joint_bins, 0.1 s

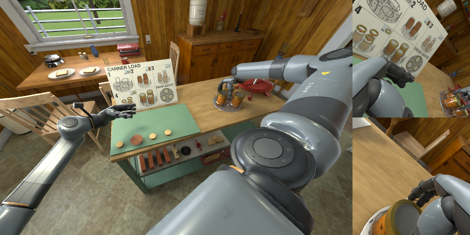R joints 74 110 -105 82 120 -27 -11, 458 -717 105, 0 -3 -100, 96 -28 1, 78, tips 17 0 124, 28 93 125, 6 94 125, -13 41 67. L joints 46 29 -46 74 -61 44 -153, 566 -123 185, -47 -87 -11, -85 42 31, 88, tips 17 6 124, 28 -98 126, 6 -99 124, -17 -99 121. Torso joints 608. Base. Head -37 46. Camera 114 -49 564, 55 -42 -72, -60 -80 0

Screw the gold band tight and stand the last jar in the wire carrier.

129 130 130 130 125 125 130 207 128 128 128 128 128 128 128 128 128 128 128 128 128 128 128 128 128 128 128 233 128 128 128 128 128 128 128 128 128 128 128 128 128 128 128 128 128 128
